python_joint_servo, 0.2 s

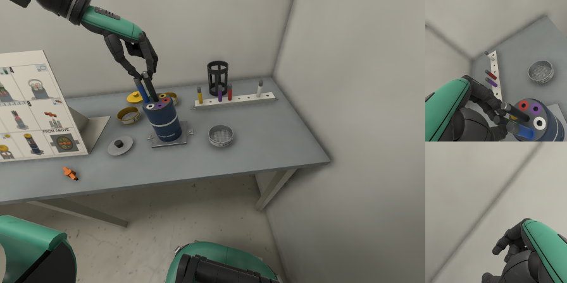R joints 147 4 -30 57 30 -110 25, 481 -95 686, 58 0 -82, 82 -1 58, 17, tips 15 24 124, 15 70 126, 6 43 74, -10 40 66, -22 39 60. L joints 123 77 -87 103 116 -75 -28, 504 283 212, 2 0 -100, -55 83 -2, 10, tips 15 -35 125, 25 -59 126, 6 -60 125, -10 -43 56, -22 -42 51. Torso joints 154. Base. Head 13 38. Camera 188 19 386, 60 18 -78, 22 -97 -5
right.servo_j([2.559, 0.069, -0.531, 0.997, 0.518, -1.927, 0.431])
right.gripper.move(0.017)
right.move_thumb(0.015, 0.024, 0.124)
right.move_index(0.015, 0.070, 0.126)
right.move_middle(0.006, 0.043, 0.074)
right.move_ring(-0.010, 0.040, 0.066)
right.move_little(-0.022, 0.039, 0.060)
left.servo_j([2.144, 1.340, -1.523, 1.804, 2.027, -1.312, -0.489])
left.gripper.move(0.010)
left.move_thumb(0.015, -0.035, 0.125)
left.move_index(0.025, -0.059, 0.126)
left.move_middle(0.006, -0.060, 0.125)
left.move_ring(-0.010, -0.043, 0.056)
left.move_little(-0.022, -0.042, 0.051)
torso.move(0.154)
base.move(0.000, 0.000, 0.000)
head.move(0.225, 0.659)

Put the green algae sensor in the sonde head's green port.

right.gripper.move(0.018)
right.move_index(0.015, 0.070, 0.125)
right.move_little(-0.021, 0.039, 0.060)
left.servo_j([2.147, 1.339, -1.519, 1.798, 2.029, -1.320, -0.489])
left.gripper.move(0.015)
left.move_thumb(0.015, -0.032, 0.125)
left.move_index(0.025, -0.061, 0.126)
left.move_middle(0.006, -0.063, 0.125)
left.move_ring(-0.011, -0.043, 0.056)
left.move_little(-0.022, -0.042, 0.050)
